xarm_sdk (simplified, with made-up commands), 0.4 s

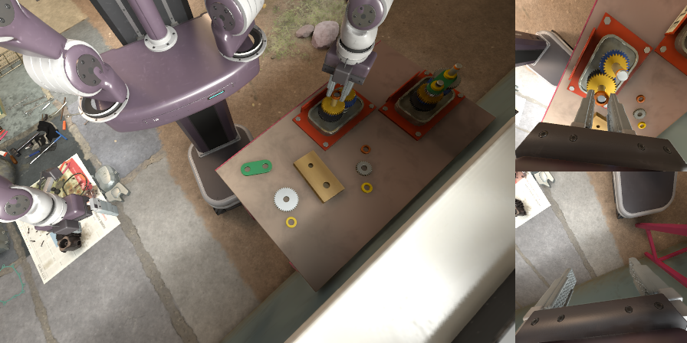R 284 -362 861, 0 0 -100, 0 100 0, 94. L 281 354 948, 1 -1 -100, 81 58 1, 25. Base. Camera 567 42 1453, -34 7 -94, 42 91 -8
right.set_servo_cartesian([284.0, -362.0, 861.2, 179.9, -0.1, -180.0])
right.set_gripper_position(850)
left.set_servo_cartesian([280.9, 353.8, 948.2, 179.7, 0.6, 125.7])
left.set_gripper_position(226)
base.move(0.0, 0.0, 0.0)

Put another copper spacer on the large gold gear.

right.set_servo_cartesian([283.9, -361.9, 861.2, 179.9, -0.1, -180.0])
left.set_servo_cartesian([281.1, 354.2, 923.0, 179.7, 0.6, 125.7])
left.set_gripper_position(137)
base.move(0.0, -0.1, 0.0)
